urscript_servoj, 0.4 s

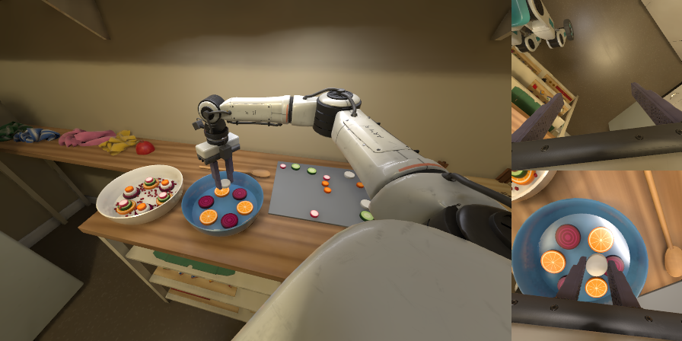R joints 97 44 -99 79 -84 87 33, 543 -290 938, -1 -1 -100, 3 -100 1, 39. L joints 14 136 3 93 137 -104 5, 304 447 1235, 0 0 -100, 0 100 0, 128. Torso joints 363. Base. Head -43 38. Camera 133 -59 1345, 58 -54 -61, -68 -73 0
servoj([1.6894, 0.7634, -1.7300, 1.3737, -1.4727, 1.5198, 0.5695]) # right
rq_move(176) # right
servoj([0.2419, 2.3738, 0.0516, 1.6261, 2.3923, -1.8070, 0.0788]) # left
rq_move(0) # left
set_torso([0.363])
set_base([0.000, 0.000, 0.0000])
set_head([-0.7516, 0.6598])

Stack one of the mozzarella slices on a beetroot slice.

servoj([1.6635, 0.5448, -1.7092, 1.2013, -1.4648, 1.5227, 0.6082]) # right
rq_move(179) # right
servoj([0.2427, 2.3739, 0.0520, 1.6265, 2.3935, -1.8074, 0.0795]) # left
set_base([0.000, 0.000, 0.0001])
set_head([-0.7499, 0.6598])
